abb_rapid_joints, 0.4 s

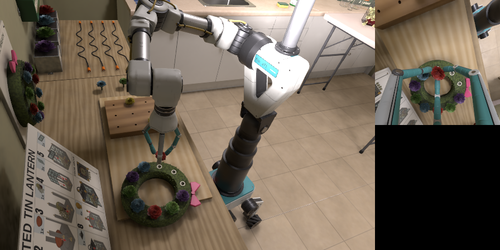R joints 110 17 -104 87 -74 82 128, 511 52 104, -1 0 -100, -49 87 0, 34, tips 0 -24 198, 21 11 199, -20 11 198. Torso joints 315. Camera 790 522 772, -45 -57 -68, -85 50 14
MoveAbsJ [109.6,16.9,-104.2,87.1,-74.1,82.0,127.7], vmax, fine, tool0;
g_MoveTo 33.9;
Set_thumb [0.0,-23.7,198.3];
Set_index [20.8,11.2,198.5];
Set_middle [-20.0,11.0,198.3];
Set_torso [314.9];

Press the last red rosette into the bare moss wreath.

MoveAbsJ [109.0,16.3,-104.4,86.7,-74.6,81.2,128.0], vmax, fine, tool0;
g_MoveTo 20.4;
Set_thumb [0.0,-15.9,196.4];
Set_index [11.7,5.2,195.5];
Set_middle [-11.8,5.9,195.5];
